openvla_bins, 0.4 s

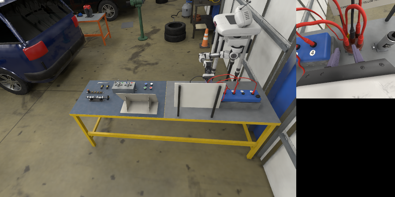R 653 -144 1731, 0 99 -12, -100 1 10, 38. Base. Camera 1356, -10 -71 -69

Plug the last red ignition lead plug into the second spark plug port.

156 108 142 126 82 95 89 128 128 128
